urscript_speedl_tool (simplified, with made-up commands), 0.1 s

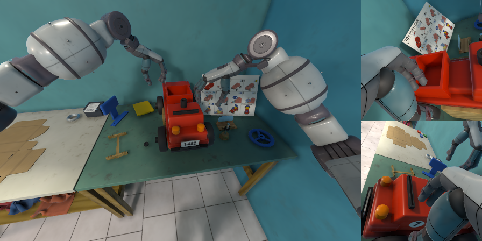R 128 289 461, -10 99 -6, -96 -8 26, 67, tips 21 17 153, 33 103 155, 9 105 155. L -130 256 605, 0 100 1, -77 0 -63, 46, tips 21 -25 153, 34 -91 154, 8 -92 154. Base. Head -9 41. Camera 1413, 0 66 75, 100 0 0

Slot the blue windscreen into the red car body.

right: speedl(in_tool([-0.174, -0.076, 0.034, -0.17, 0.10, 0.51]), a=5)
right: rq_move(147)
right: set_thumb([0.000, 0.017, 0.000])
right: set_index([0.000, -0.032, -0.001])
right: set_middle([0.000, -0.035, -0.001])
left: speedl(in_tool([0.000, 0.000, 0.000, 0.00, 0.00, 0.00]), a=5)
left: rq_move(157)
left: set_thumb([0.000, 0.000, 0.000])
left: set_index([0.000, 0.000, 0.000])
left: set_middle([0.000, 0.000, 0.000])
set_base([0.000, 0.000, 0.00])
set_head([0.00, 0.00])
